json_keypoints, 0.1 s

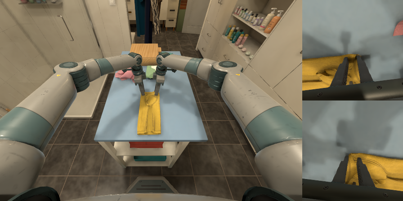R 730 -38 16, -7 14 -99, -100 0 7, 26. L 730 59 17, -7 -14 -99, 100 0 -7, 26. Base. Head 0 50. Camera 134 0 637, 64 0 -77, 0 -100 0
{"right": {"points": [738.3, -54.3, 134.8, 752.3, -37.8, 14.6, 706.9, -37.8, 17.9]}, "left": {"points": [738.3, 76.2, 135.3, 752.4, 59.3, 15.1, 706.9, 59.4, 18.4]}, "base": [0.0, 0.0, 0.000], "head": [0.000, 0.872]}

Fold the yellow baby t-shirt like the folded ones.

{"right": {"points": [737.9, -54.1, 133.6, 749.8, -37.6, 13.5, 708.3, -37.6, 16.6]}, "left": {"points": [738.3, 76.2, 134.1, 750.5, 59.2, 14.1, 709.0, 59.4, 17.1]}, "base": [0.0, -0.1, 0.000], "head": [-0.002, 0.871]}
